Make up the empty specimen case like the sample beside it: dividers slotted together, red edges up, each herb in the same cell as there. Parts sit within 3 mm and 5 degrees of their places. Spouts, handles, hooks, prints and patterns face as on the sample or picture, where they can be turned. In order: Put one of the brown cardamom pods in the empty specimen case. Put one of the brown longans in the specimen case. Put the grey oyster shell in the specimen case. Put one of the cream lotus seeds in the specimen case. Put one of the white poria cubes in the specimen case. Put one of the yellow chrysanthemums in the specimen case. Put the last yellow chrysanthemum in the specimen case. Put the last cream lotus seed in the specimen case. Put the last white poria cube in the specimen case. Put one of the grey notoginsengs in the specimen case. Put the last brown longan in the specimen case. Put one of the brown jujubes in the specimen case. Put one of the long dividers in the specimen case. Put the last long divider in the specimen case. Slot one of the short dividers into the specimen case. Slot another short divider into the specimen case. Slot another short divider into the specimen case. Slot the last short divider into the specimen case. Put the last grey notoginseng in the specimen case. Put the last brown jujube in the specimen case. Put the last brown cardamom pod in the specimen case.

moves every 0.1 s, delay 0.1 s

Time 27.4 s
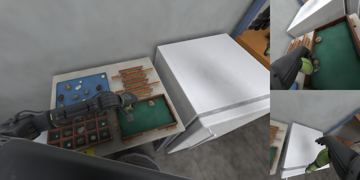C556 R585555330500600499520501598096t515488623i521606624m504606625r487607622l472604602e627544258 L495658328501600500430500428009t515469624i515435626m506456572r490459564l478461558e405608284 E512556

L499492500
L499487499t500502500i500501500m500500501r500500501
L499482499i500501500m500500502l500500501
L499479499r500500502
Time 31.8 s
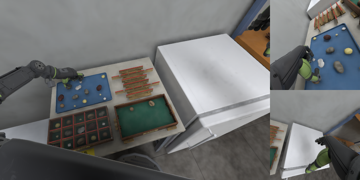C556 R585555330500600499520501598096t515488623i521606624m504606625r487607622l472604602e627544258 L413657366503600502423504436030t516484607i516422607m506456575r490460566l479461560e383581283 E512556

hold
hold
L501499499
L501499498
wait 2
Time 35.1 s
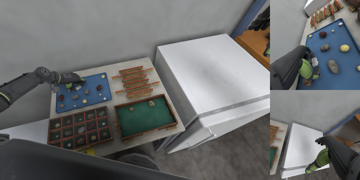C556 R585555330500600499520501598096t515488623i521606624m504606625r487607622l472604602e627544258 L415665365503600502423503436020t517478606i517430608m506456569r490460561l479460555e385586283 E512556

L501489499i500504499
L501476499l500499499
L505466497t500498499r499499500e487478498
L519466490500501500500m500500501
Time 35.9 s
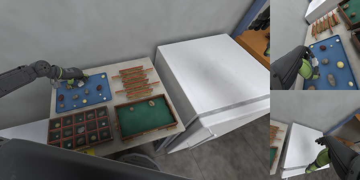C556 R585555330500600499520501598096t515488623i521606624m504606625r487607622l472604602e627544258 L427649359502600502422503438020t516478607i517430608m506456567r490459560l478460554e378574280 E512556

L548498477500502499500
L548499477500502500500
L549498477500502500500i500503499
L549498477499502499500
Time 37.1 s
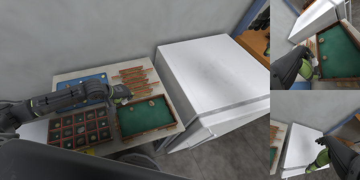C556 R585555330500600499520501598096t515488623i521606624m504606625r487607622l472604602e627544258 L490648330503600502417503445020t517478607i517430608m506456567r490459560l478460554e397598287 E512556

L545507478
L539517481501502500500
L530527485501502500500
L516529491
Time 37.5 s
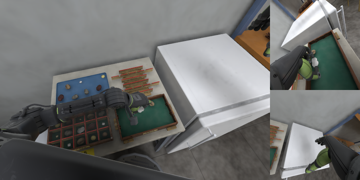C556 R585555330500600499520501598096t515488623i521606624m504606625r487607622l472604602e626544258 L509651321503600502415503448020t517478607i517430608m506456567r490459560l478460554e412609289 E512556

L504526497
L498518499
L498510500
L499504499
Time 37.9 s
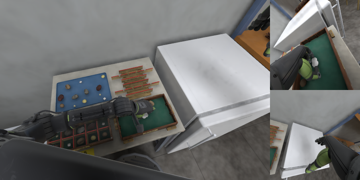C556 R585555330500600499520501598096t515488623i521606624m504606625r487607622l472604602e626544258 L513663319503600502414503449020t517478607i517430608m506456567r490459560l478460554e416613286 E512556

L499501499
hold
hold
Li500501500
Lt500500501i500501500
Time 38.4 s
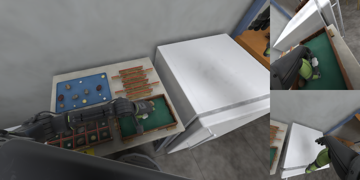C556 R585555330500600499520501598096t515488623i521606624m504606625r487607622l472604602e627544258 L513664319503600502414503449020t516478607i517430608m506456567r490459560l478460554e416614286 E512556

Lt500502500i500498500
Lt499505501i499496500
Lt497507501i499492500m500500502r500500502l500500501
Lt497507500i499494499m500500504r500501503l500500502
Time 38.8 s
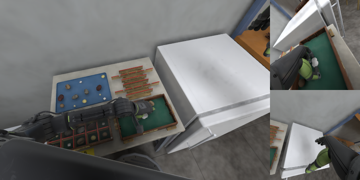C556 R585555330500600499520501598096t515488623i521606624m504606625r487607622l472604602e627544258 L513664319503600502414503449022t516480607i517428608m506456567r490459560l478460554e416614286 E512556

Lm500500505r500502503l500500502
Lt500504500m500500504r500501503
Lt502503500l500500502
L499499499r500500502
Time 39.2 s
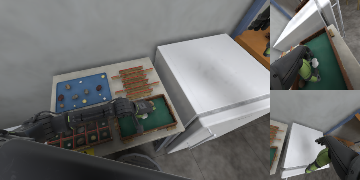C556 R585555330500600499520501598096t515488623i521606624m504606625r487607622l472604602e626544258 L513664319503600502414504449031t514485607i516422607m506456573r490460564l478460557e417613286 E512556

L499492499t503502499m500500501r500500502
L499478499i500501500
L491468504500504499500t501498499l501501502
L477468512500510500500t500498499
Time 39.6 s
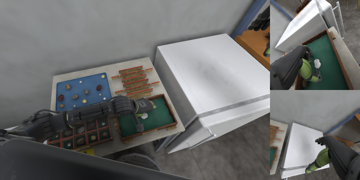C556 R585555330500600499520501598096t515488623i521606624m504606625r487607622l472604602e627544258 L513658319503600502414504449032t517486607i516423607m506456574r490460566l478460558e416613287 E512556

L464476519500514500500l501501501
L456485524499515500500t499499500
L453493526499515500500
L453497526500515499500
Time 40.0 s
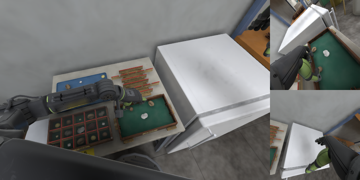C556 R585555330500600499520501598096t515488623i521606624m504606625r487607622l472604602e627544258 L497649328503600501405503468029t516484607i516423607m506456574r490460566l479461560e403599293 E512556

L453498525500515499500
L452499525500515500500
L453500525500516500500
L453502525500516500500
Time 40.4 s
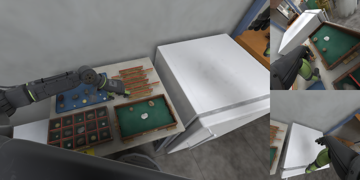C556 R585555330500600499520501598096t515488623i521606624m504606625r487607622l472604602e627544258 L477649339503600501401503490029t516484607i516423607m506456574r490460566l479461560e393587294 E512556

L454505525500516500500
L455509524500516500500
L461511520500514500500
L470513515500511500500
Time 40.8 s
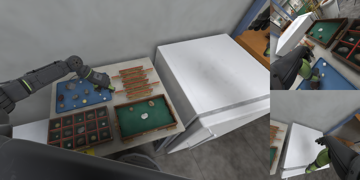C556 R585555330500600499520501598096t515488623i521606624m504606625r487607622l472604602e627544258 L457653350504600500401504513029t516484607i516423607m506456574r490460566l479461560e393585295 E512556

L482511509500507500500
L492505503
hold
L500499499
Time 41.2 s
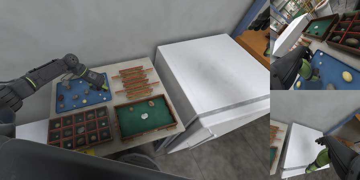C556 R585555330500600499520501598096t515488623i521606624m504606625r487607622l472604602e627544258 L451656353504600499402504521029t516484607i516423607m506456574r490460566l479461560e396587297 E512556

hold
L500503498t502488499i501511500
L499511495500501501500t500497499i500502500m500500499r500499499l500500499
L498516494t501497499i501503500m499500500r500499500l501500500
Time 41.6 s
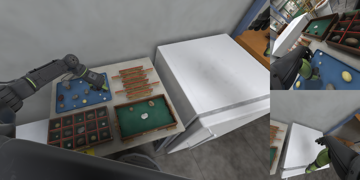C556 R585555330500600499520501598096t515488623i521606624m504606625r487607622l472604602e627544258 L451658353504600499402504521020t516478607i517429607m506456574r490460566l479461560e396587297 E512556

L499516496t501495500i501505500m500500501l500500501
L500512499i500505500m500500501l500500501
L500508499t500497500i500505500
L500505499t500499500
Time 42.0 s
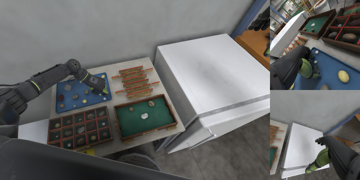C556 R585555330500600499520501598096t515488623i521606624m504606625r487607622l472604602e627544258 L450664352503600499403503522014t517473606i517432607m506456575r490459566l479461560e398590297 E512556

hold
L500500499t500502500
Lt500500499i501503499m500500498r500500498l500500498
Lm500500497r500500497l500500497
Lt500498500i500504499m500500497r500500497
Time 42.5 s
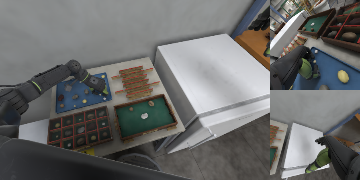C556 R585555330500600499520501598096t515488623i521606624m504606625r487607622l472604602e627544258 L450665352503600499403503522013t517473606i518435607m506456574r490459566l479461560e399591297 E512556

Lt500497500i500503499m500500497r500500497l501500497
Li500503500m500500497r500500497
Lt500497500i500503500m500500497r500500497l501499498
Lm500500497r500500497l500499498
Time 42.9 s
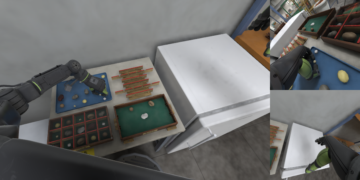C556 R585555330500600499520501598096t515488623i521606624m504606625r487607622l472604602e627544258 L450665352503600499403503522008t517471605i518439606m506456570r490459562l479461556e399591297 E512556

Lt500497500i500503500m500500497l500499498
Lt501497500m500500497r500499498l500499498
Li501503500m500499498
Lt500497500
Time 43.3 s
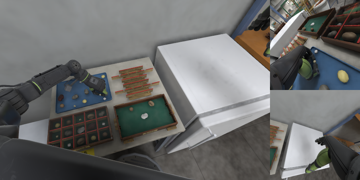C556 R585555330500600499520501598096t515488623i521606624m504606625r487607622l472604602e627544258 L450665352503600499403503522003t517467605i519442607m506456566r490459559l479459553e399591297 E512556

Li500503499r499499499
Lt500497499i500503499
hold
hold
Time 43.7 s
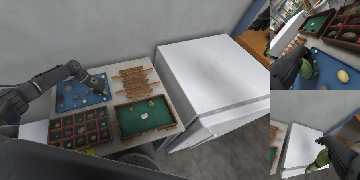C556 R585555330500600499520501598096t515488623i521606624m504606625r487607622l472604602e627544258 L450665352503600499403503522001t517466606i519443607m506456565r490458558l479459553e399591297 E512556

L500495499
L500489499
L500478499501501500500t500499500i500502500m500500501r500500501l500500501e491488501
L502468497500503500500m500500502r500500502
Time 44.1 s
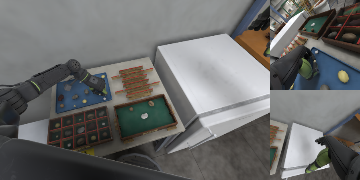C556 R585555330500600499520501598096t515488623i521606624m504606625r487607622l472604602e627544258 L450663352503600499403503522001t518465605i519443607m506456565r490458558l479459553e398590297 E512556

L511467487500508500500l500501502
L521471476500514500500t500498500i500503499m500500502
L527481469500517500500
L530489466500518500500
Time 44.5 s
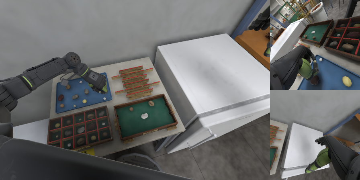C556 R585555330500600499520501598096t515488623i521606624m504606625r487607622l472604602e627544258 L455651347503600499406503534001t517466606i518443608m506456567r490458560l478460554e394584297 E512556

L532495464499518500500
L532497463499518500500
L532499463500517499500
L532500463500517499500e514507509
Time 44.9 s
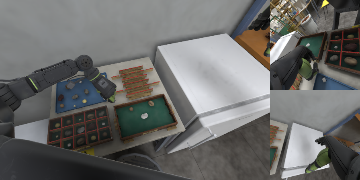C556 R585555330500600499520501598096t515488623i521606624m504606625r487607622l472604602e627544258 L468648332502600499418503558001t517466606i518443608m506456567r490458560l478460555e396586298 E512556

L532503463499518500500
L530507465500518500500
L526517470500517500500
L520526476500516500500
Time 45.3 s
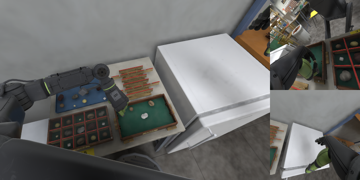C556 R585554330500600499520501598096t515488623i521606624m504606625r487607622l472604602e627544258 L482649316502600498436503577001t517466606i518443608m506456567r490458560l478460555e404590302 E512556

L510529487500510500500
L502527495500504500500
L499519499
L499511500500500499500
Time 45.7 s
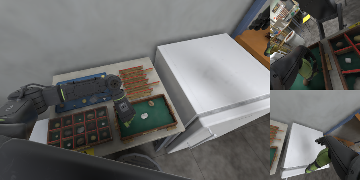C556 R585555330500600499520501598096t515488623i521606624m504606625r487607622l472604602e626544258 L487661310501600498449502586001t517466606i518443608m506456567r490458560l478460555e411597303 E512556

L499504500
hold
hold
Lt500499499i500501499
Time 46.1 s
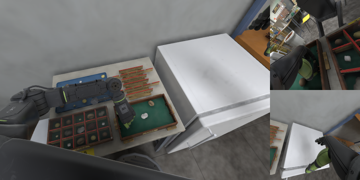C556 R585555330500600499520501598096t515488623i521606624m504606625r487607622l472604602e627544258 L487664310502600498449503586001t517466606i519444608m506456567r490458560l478460555e412598302 E512556

Lt499500500i500501500
Lt500502500i500498500
L499500499t500505502i499496500
Lt500507499i499490500m500500502r500501502l500500501
Lt500508500i498490500m500501503r500502503l501501502
Lt500508501i499494500m500501504r500501504l501501503
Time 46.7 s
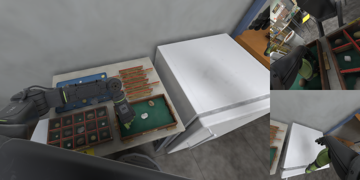C556 R585555330500600499520501598096t515488623i521606624m504606625r487607622l472604602e627544258 L487664310502600498449503586010t517471606i518437607m506456569r490459561l478460555e412598302 E512556

Lt500506501i499497500m500500504r500501503
Lt501502501m500500504r500500503l500500503
L499499500t500498500i500502500m500500501r500500501l500500501
L499491500t500497500m500500498r500499498l500499499
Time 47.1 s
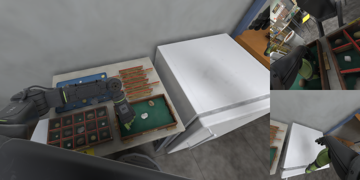C556 R585555330500600499520501598096t515488623i521606624m504606625r487607622l472604602e627544258 L487664310502600498449503586016t517476606i517432607m506457574r490460565l478461559e412598302 E512556

L499478499m500500497r500500497l501500497
L497470502500496500500t500498500i500502500m500500497r500500497l501499497
L492472506500489500500t500500501i500499500m500500503r500500503l501501502
L486479511500484500500t501499500r500500502
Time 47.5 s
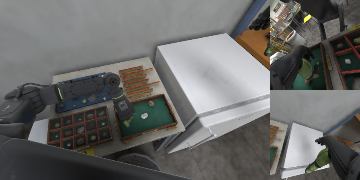C556 R585555330500600499520501598096t515488623i521606624m504606625r487607622l472604602e626544258 L486655311502600498446503584012t517473606i518435607m506457570r490460562l479460556e410595303 E512556

L482486515500482500500r500500502
L479491518500481500500r500500502l500500501
L477494519500481500500
L477496519500482500500r500500501e480487490
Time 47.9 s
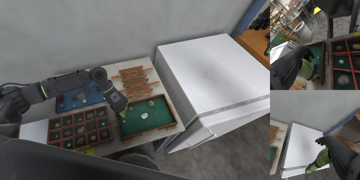C556 R585554330500600499520501598096t515488623i521606624m504606625r487607622l472604602e627544258 L478650318502600499425503566012t518472606i517433607m506457574r490460566l479461559e400590299 E512556

L477497519500482500500
L478498519500481500500
L477499519500481500500
L477499519500481500500
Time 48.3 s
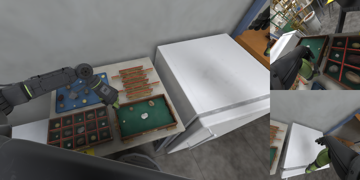C556 R585555330500600499520501598096t515488623i521606624m504606625r487607622l472604602e627544258 L469649327502600499409503542012t518472606i517433607m506457574r490460566l479461559e392585294 E512556

L478499519501481500500
L478499519501482500500
L478499519500482500500
L478500519500481500500
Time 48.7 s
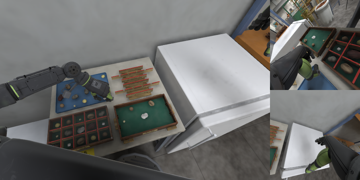C556 R585555330500600499520501598096t515488623i521606624m504606625r487607622l472604602e627544258 L459649335503600499401503516012t518472606i517433607m506457574r490460566l479461559e386582289 E512556

L478499519501481500500
L477499518501481500500
L477499519500481500500
L478499519500482500500
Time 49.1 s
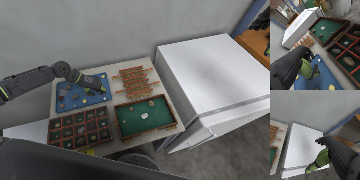C556 R585555330500600499520501598096t515488623i521606624m504606625r487607622l472604602e627544258 L449649344503600500401503487012t518472606i517433607m506457574r490460566l479461559e383579286 E512556

L478499519500482500500
L478499519500481500500
L478499518501481500500
L477499518501481500500
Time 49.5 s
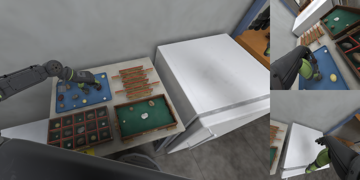C556 R585555330500600499520501598096t515488623i521606624m504606625r487607622l472604602e627544258 L440649353503600500408503460012t518472606i517433607m506457574r490460566l479461559e381577284 E512556

L478500518500482500500
L478501519500482501500e499495501
L479501519501481501500
L478502519501481500500
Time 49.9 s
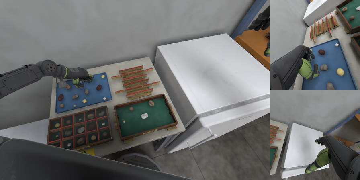C556 R585555330500600499520501598096t515488623i521606624m504606625r487607622l472604602e627544258 L430650361503600501423503436012t518472606i517433607m506457574r490460566l479461559e380575283 E512556

L478503518500481500500
L479505518500482500500
L479507518500482501500
L481509516500483501500
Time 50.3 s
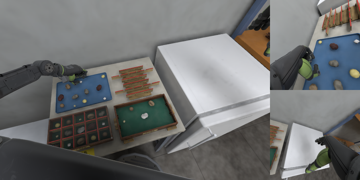C556 R585555330500600499520501598096t515488623i521606624m504606625r487607622l472604602e627544258 L421652370503600502444503417012t518472606i517433607m506457574r490460566l479461559e380575284 E512556

L484510515501485500500
L488509510501490500500
L495504504
hold
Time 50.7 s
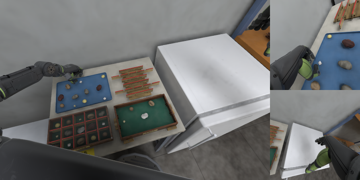C556 R585555330500600499520501598096t515488623i521606624m504606625r487607622l472604602e627544258 L414657376502600502460503408012t518472606i517433607m506457574r490460566l479461559e383578286 E512556

hold
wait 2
L502506497
L504514495
L504516495
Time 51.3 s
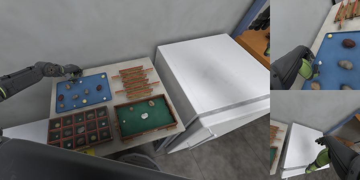C556 R585555330500600499520501598096t515488623i521606624m504606625r487607622l472604602e627544258 L415658375502600503460503408012t518472606i517433607m506457574r490460566l479461559e383579286 E512556

L502514498
L500510499
L501506499
L500502499
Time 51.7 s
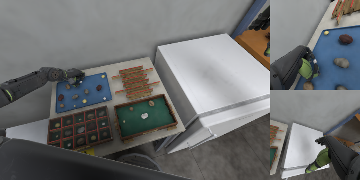C556 R585555330500600499520501598096t515488623i521606624m504606625r487607622l472604602e627544258 L416665374502600502460503408012t518472606i517433607m506457574r490460566l479461559e385582287 E512556

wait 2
Lt499501501
Lt499496501i500504501
Lt500496501
Li500505500
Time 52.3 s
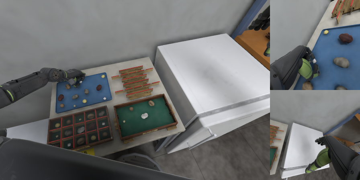C556 R585555330500600499520501598096t515488623i521606624m504606625r487607622l472604602e627544258 L416665374502600502460503408011t517471606i517434608m506457574r490460566l479461559e385582287 E512556

Lt500498500i500505500
Li501505500
Lt500498500i501505500
Lt500502500i500501500
